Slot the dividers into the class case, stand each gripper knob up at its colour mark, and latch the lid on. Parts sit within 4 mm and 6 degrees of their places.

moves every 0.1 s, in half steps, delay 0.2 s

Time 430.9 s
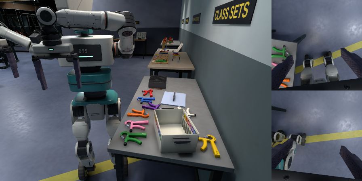C524 R336558422500600500400500490128e293502483 L423561392499600501400499491128e488500428

B501500505
B501500516
B503500528
B504500540
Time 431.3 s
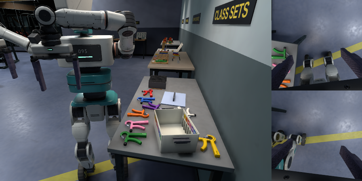C524 R337558420500600500401500489128e294502481 L424560392499600500401499490128e489500427

R503500497 B505501550
L503500500 B506501558
B507500565
R501500499 B507500570
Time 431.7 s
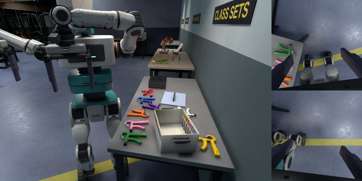C524 R352558405500600500403500474128e299502458 L442560391499600500403499474128e501500437

B507500573
B507501575
B507501574
B507500571
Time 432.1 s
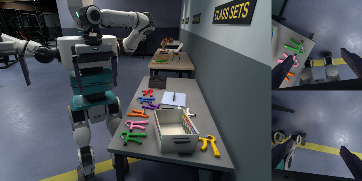C524 R372558390500600500410500455128e309502436 L464561394499600500410499456128e511500449

B507500567
B506500561
B505500552
B504500542
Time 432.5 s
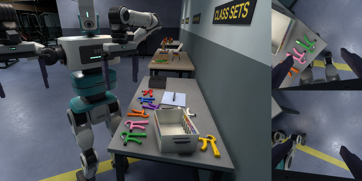C524 R398558379500600500422500437128e327501409 L486561403499600500422499437128e521500467

R497500500 B503501532
L497500500 B502501521
hold
R497500500
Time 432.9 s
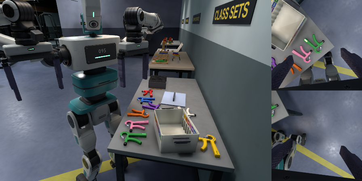C524 R414558376500600500431500428128e342502394 L499561410499600500431499428128e525500480

L497500497
hold
hold
hold
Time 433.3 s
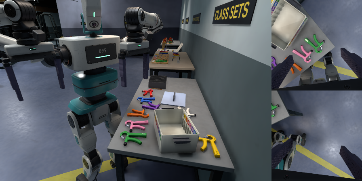C524 R414558376500600500431500428128e342502394 L498561410499600500431499428128e525500480

hold
L503502509500496500500
L508506520500488500460
L519516548500472503460
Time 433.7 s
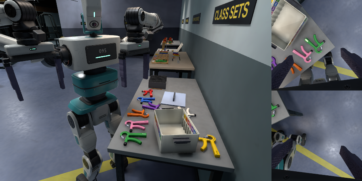C524 R414558376500600500431500428128e342502394 L498561410499600500431499428128e525500480

L529526575501458504460
L538532597503446503500
L541534608503438503460e551496601
L541536611504436504460e544498608
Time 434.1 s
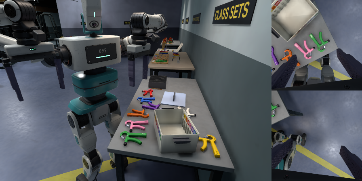C524 R414558376500600500431500428128e342502394 L505566426498600500457499410088e536500495

L541536611506436506460e537508609
L541536611507438504460e530516611
L541536614506438503460e521522616
L541536614506436503466e512528619
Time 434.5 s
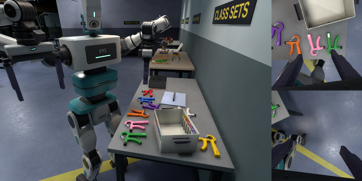C524 R414558376500600500431500428128e342502394 L514574451494600500504501400054e545501520

L539536612508436503500e505538617
L539536612508436503500e495550619
L541538614508436503500e486562620
L539536615510438502500e476574618
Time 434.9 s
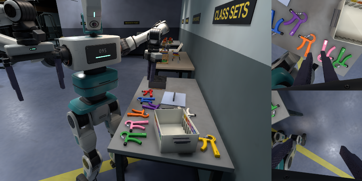C524 R414558376500600500431500428128e342502394 L522582473491600501546505411020e546507541

L538536617510438502500e462586613
L538536614510436502500e450604607
L538536614513436502500
L538538617513438502500
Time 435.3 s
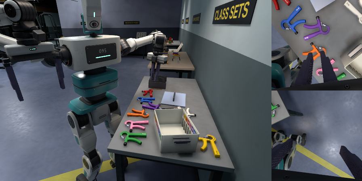C524 R414558376500600500431500428128e342502394 L531591501488599501585511449020e538531575

L537538618513438502500e414580572
L535538619514436500500e411542561
L536536621516436502500e413506557
L535536619516438502500e420484547
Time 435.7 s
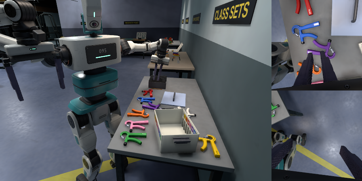C524 R414558376500600500431500428128e342502394 L537598523485599501598515489020e524547588

L534536621516438502500e429466539
L535536622516438499500e439464529
L534536621516438499500
L532536619516438499500
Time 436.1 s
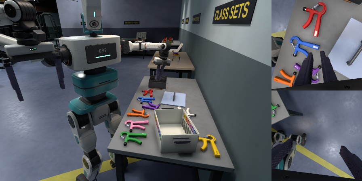C524 R414558376500600500431500428128e342502394 L544607549481598503591516538020e506545599

L531536618516438502500
L531536618516438502500e491498503
L531536618517438500500e497508500
L527534608516444499500
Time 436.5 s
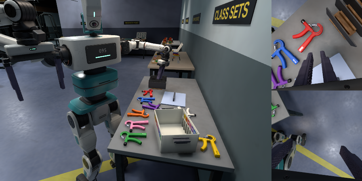C524 R414558376500600500431500428128e342502394 L552616578478597504557510581020e497542602

L524528591514454497500
L516518562511470500500
L509510533506484500500
L505504511504494499500
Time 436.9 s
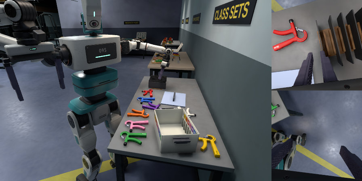C524 R414558376500600500431500428128e342502394 L556622598476597505525502597020e499542601

L503500503
hold
hold
hold
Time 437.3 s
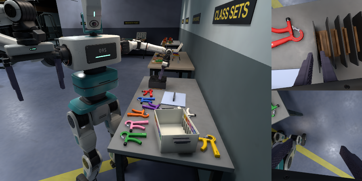C524 R414558376500600500431500428128e342502394 L557622599476597506523500597020e500542601

hold
L500502497
L501508496
L502520493
L500534492e509512497
L500546494e506512497
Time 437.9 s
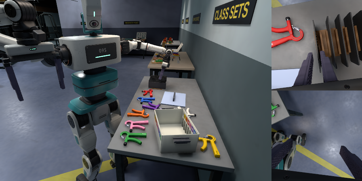C524 R414558376500600500431500428128e342502394 L557624599477597506523500597020e500542601

L500552497499502499500e513510496
L501546499e510508496
L500538500e510510496
L500524500
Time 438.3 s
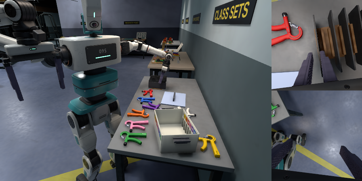C524 R414558376500600500431500428128e342502394 L557634598476597506524500597020e502544600

L500510500
hold
L500500500
hold
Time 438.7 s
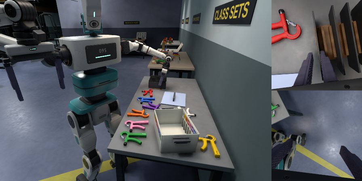C524 R414558376500600500431500428128e342502394 L557638598477597505524500597020e503545600

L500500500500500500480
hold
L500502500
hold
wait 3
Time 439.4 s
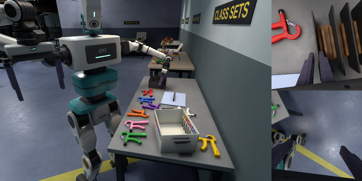C524 R414558376500600500431500428128e342502394 L557639598477597506523500597003e503545600

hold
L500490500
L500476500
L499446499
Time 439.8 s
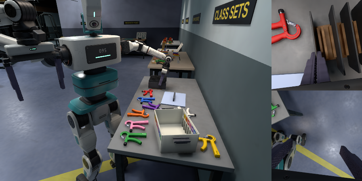C524 R414558376500600500431500428128e342502394 L557639598477597505524500597003e503545600

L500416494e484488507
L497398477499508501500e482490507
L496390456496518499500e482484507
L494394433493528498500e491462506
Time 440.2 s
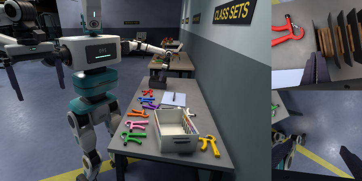C524 R414558376500600500431500428128e342502394 L557624596478597505524500597000e500543601

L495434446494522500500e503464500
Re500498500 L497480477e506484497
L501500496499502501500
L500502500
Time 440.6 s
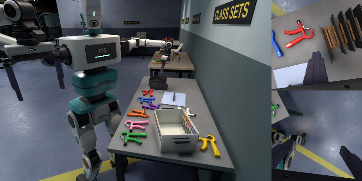C524 R414558376500600500431500428128e342502394 L556606586480598506539503592000e498537602

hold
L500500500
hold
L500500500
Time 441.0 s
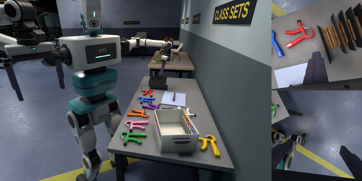C524 R414558376500600500431500428128e342502394 L556606586480598506540503592000e498537602

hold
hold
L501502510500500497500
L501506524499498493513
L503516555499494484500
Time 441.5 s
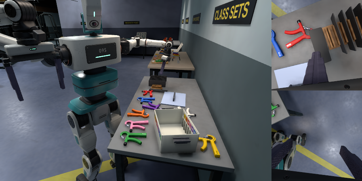C524 R414558376500600500431500428128e342502394 L557606586480598505540503592000e497537602

L506524586496492476500
L507530610493490470500e429526510
L510532622493488467500e431536506
L510532625493488465500e443540502
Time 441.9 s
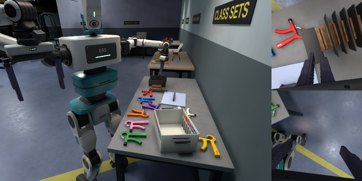C524 R414558376500600500431500428128e342502394 L558610601493600503535500594013e485539604

L510532625493488465500e456544498
L510532625492488466500e473550493
L510530625492488466500
L510526616492490469500
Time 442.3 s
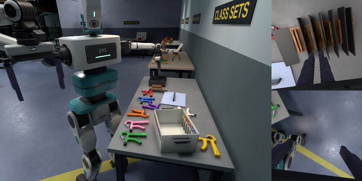C524 R414558376500600500431500428128e342502394 L560618628519598497526498597013e476549604

L508522601493492473500
L508514565496494482500
L507506533499496490500
L505500514500498494500
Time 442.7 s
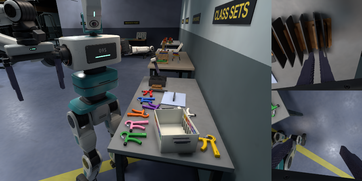C524 R414558376500600500431500428128e342502394 L561623650538592492519500598013e482555603

hold
hold
hold
L503502500
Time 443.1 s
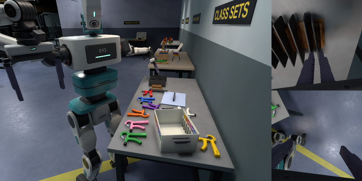C524 R414558376500600500431500428128e342502394 L561624655543590492518500598013e485556602

L506506500
L510516499
L516528499
L521540499
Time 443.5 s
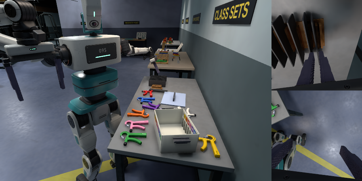C524 R414558376500600500431500428128e342502394 L562624655543590492517500598013e486556602

L524546496
L521542496501500501500
L516534499
L510522499
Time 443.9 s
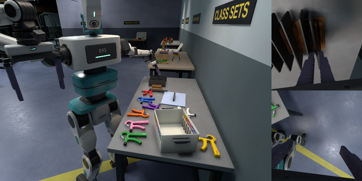C524 R414558376500600500431500428128e342502394 L566633654543590492517500598013e493559600

L506510500
hold
hold
hold
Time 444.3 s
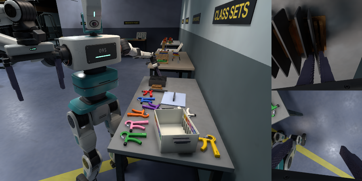C524 R414558376500600500431500428128e342502394 L569638654543590492517500598013e500561598

L500500500500500500487
hold
hold
hold
hold
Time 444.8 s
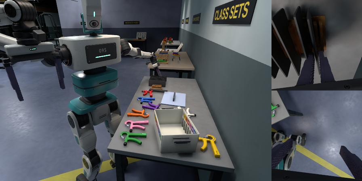C524 R414558376500600500431500428128e342502394 L569638654543590492518500598003e500560598

L500500500
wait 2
L500492500
L500476500
L500444500
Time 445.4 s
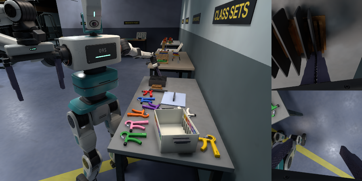C524 R414558376500600500431500428128e342502394 L569638654543590492518500598003e500561598

L499412499
L499390493e453460521
L503388480
L508412451499498499500
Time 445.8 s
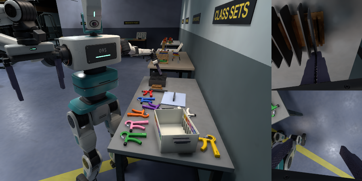C524 R414558376500600500431500428128e342502394 L569626654543590493517500598003e493556601

L510444421
L510472398499498499500
L512492383499498499500e446508499
L514502377497498500500e465508498
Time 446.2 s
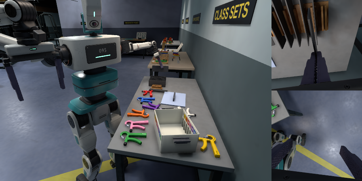C524 R414558376500600500431500428128e342502394 L570607644543590494516499599003e480549604

L514502377497498500500e476502498
L513502376499498501500e486496500
L512500377499498499500e494498500
L509500377499498499500e506498500
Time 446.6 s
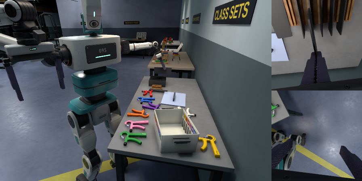C524 R414558376500600500431500428128e342502394 L573606614543590495514499599003e470549604

L509500377497496500500e516496502
L509500377e533494502
L507500378499498501500e541498502
L505500378500498500500e551496501
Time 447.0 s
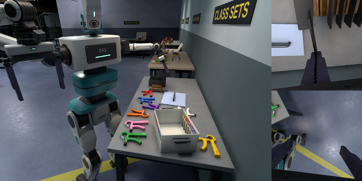C524 R414558376500600500431500428128e342502394 L575606587543590496511499599003e473548604

L503500377499496499500e559498498
L502498378e572494494
L500498380499498501500e586492488
L497500377499498501500e598492480
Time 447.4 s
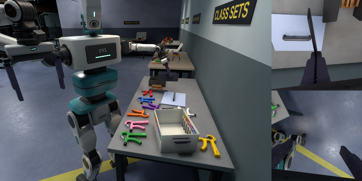C524 R414558376500600500431500428128e342502394 L576606559544590497509499600003e487547604

L497500377499496499500e608488468
L495500377e617482454
L492498377499498501500
L492498377499496501500
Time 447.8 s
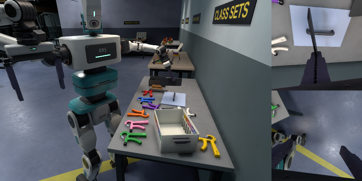C524 R414558376500600500431500428128e342502394 L575606532544590498507499600003e511544597

L492500377
L489500377499498499500
L485498375499498499500
L483498374499498501500
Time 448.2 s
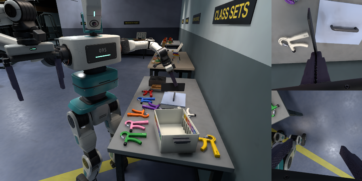C524 R414558376500600500431500428128e342502394 L573606505544590499505499600003e537537576

L483498374499496501500e564474365
L482498375e547478362
L481498374499498499500e533488368
L478500374e517492363
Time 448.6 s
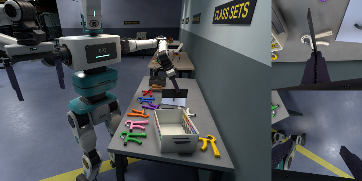C524 R414558376500600500431500428128e342502394 L570606480543590500502499600003e549533554

L478500374497498500500e505494370
L478498374e492498371
L476498375499498499500
L473498375
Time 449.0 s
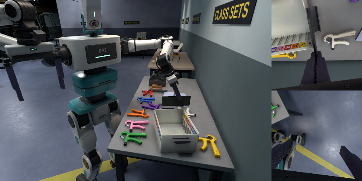C524 R414558376500600500431500428128e342502394 L565606449544590501499499600003e553530516

L475498377499500499500
L478500385497500500500
L480500402497498500500
L488498436
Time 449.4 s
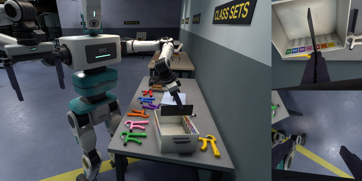C524 R414558376500600500431500428128e342502394 L559606421544590502497499600003e544533490

L496498467
L502498487
hold
hold
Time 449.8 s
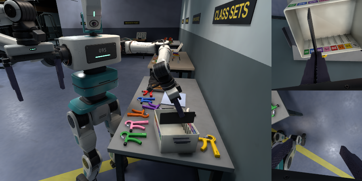C524 R414558376500600500431500428128e342502394 L556606410544590502496500600003e539534482

hold
L504502499
L507508499501500501500
L504522499
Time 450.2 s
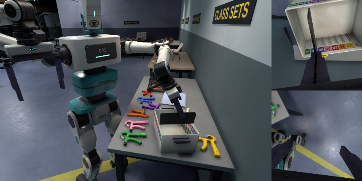C524 R414558376500600500431500428128e342502394 L557606409544590501497500600003e539534481

L501534499
L501544499
L500550500
L500556500
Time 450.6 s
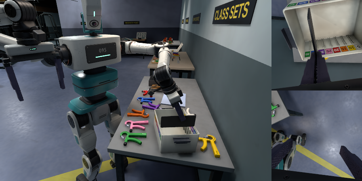C524 R414558376500600500431500428128e342502394 L558613409543590502497500600003e538538480

L500560500
L500560503
L499560501
L499560499
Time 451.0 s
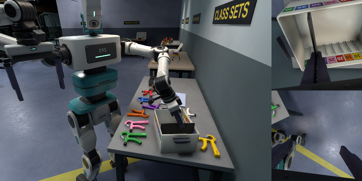C524 R414558376500600500431500428128e342502394 L558625409543590502496499600003e537544479

L499558499
L499552499
L499544499
L499530499
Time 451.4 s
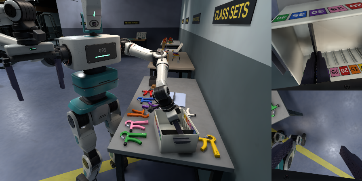C524 R414558376500600500431500428128e342502394 L558635409543590502496499600003e535549478

L499518499499500501512
hold
hold
L500504497
